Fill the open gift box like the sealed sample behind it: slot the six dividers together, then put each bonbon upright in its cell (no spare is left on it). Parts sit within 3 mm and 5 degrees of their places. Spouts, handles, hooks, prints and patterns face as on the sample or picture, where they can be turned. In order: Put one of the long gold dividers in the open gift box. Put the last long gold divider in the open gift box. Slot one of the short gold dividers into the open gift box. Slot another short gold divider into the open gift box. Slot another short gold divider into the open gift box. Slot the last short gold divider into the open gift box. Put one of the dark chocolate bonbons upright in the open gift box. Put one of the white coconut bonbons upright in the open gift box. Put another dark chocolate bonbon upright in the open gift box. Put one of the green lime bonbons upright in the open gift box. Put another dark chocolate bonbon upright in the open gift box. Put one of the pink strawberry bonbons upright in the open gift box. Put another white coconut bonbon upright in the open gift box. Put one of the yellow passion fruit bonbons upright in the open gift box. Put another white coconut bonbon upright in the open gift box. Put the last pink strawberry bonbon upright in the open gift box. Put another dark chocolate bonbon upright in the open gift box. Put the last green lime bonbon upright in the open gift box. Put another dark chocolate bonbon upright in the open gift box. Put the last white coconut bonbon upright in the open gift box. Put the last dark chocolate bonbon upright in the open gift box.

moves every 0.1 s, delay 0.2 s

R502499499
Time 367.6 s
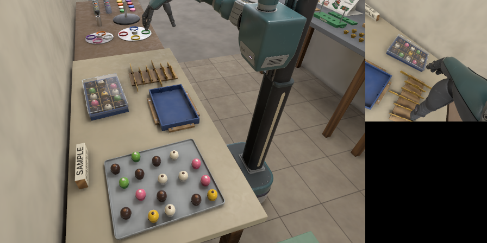C543 R478602509501600500403501475096t515488623i521606624m504606625r487607622l472604602e510585591

hold
R501499499i501500500r500489501l500498501
Ri502500500m501500500r500458494l502476507
Rm502500500r502437467l506446496
R502500499m502500500r503451448l507440468
Ri501500500r502479458l505464455
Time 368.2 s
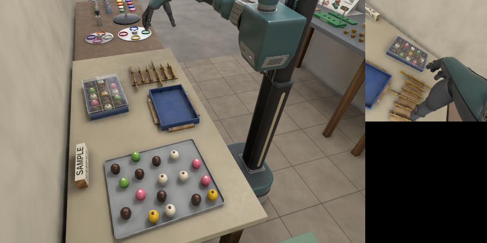C543 R477602509501600500403501475096t515488623i523605624m505606625r487575619l473587608e510585591

Rl501490466
Rl500501485
Rr500500498
R501497499r500500498l500501497
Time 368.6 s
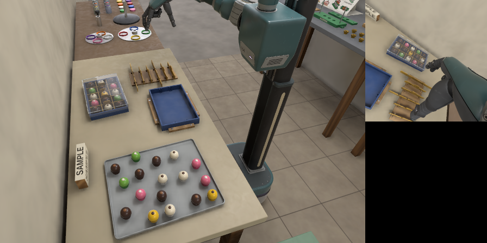C543 R478602509501600500403501475096t515488623i524605624m506606625r490539570l478538564e510585591

R501491499r500500498e501492502
R502482499r500500498e501483502
R502474499e502475502
R502470499r500501499l501500500e501475501
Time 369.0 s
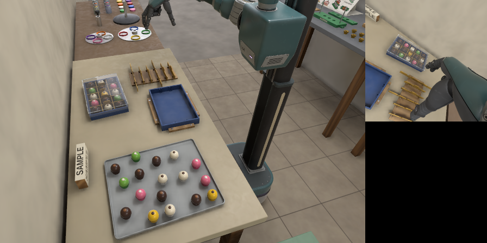C543 R477600509501600500403501475096t515488623i524605624m506606625r490539568l478539560e510584591

R501472499r500501499e501476500
R501477499e501480501
R501481499e501482502
R502479499e501480502
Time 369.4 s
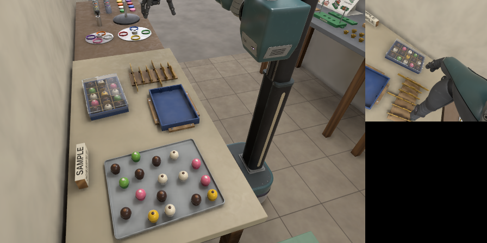C543 R478589509501600500403501475096t515488623i524605624m506606625r490540567l479539560e509574591

R502481499e502479503
R502487499e502486503
Re502495503
hold
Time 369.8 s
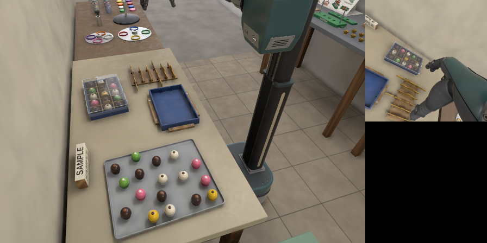C543 R478581509501600500403501475096t515488623i524605624m506606625r490540567l479539560e509565591

hold
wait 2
B498503497
B490512487
B480525472
